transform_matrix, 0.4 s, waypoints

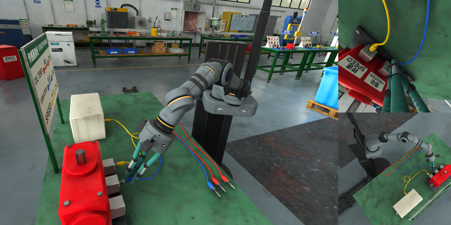R 677 -405 66, 23 -47 -85, -40 75 -52, 18. Base. Camera 1120 -276 539, -89 -3 -45, -6 100 6
matrix: -0.888 -0.400 0.228 0.677 -0.460 0.752 -0.471 -0.405 0.017 -0.523 -0.852 0.066; gripper: 0.018
base: 0.000 0.000 0.000

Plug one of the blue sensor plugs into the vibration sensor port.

matrix: -0.886 -0.400 0.234 0.685 -0.463 0.747 -0.477 -0.420 0.015 -0.531 -0.847 0.065; gripper: 0.000
